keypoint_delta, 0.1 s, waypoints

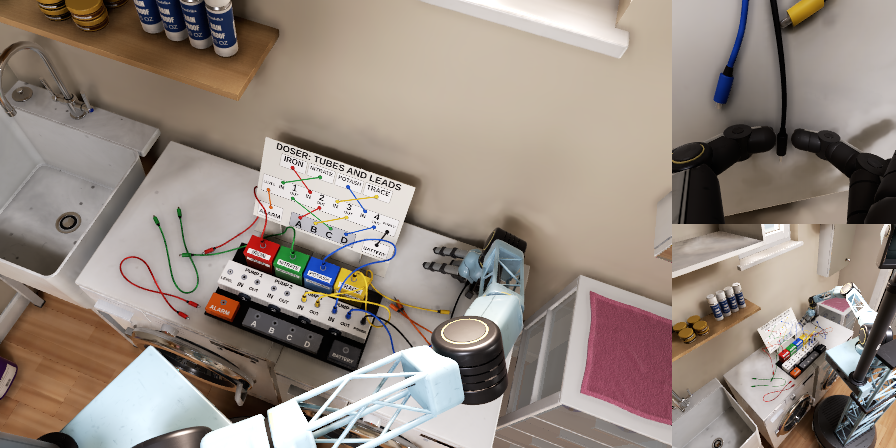R 453 1391 565, -5 100 6, -81 -8 58, 15, tips 0 -20 158, 30 125 156, 0 18 160, -30 125 157. Base. Camera 1401, 4 88 48, 100 -5 0

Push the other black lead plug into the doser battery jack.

R504506506494500504502500499t500500500i500500500m500499500r500499500 B500500500
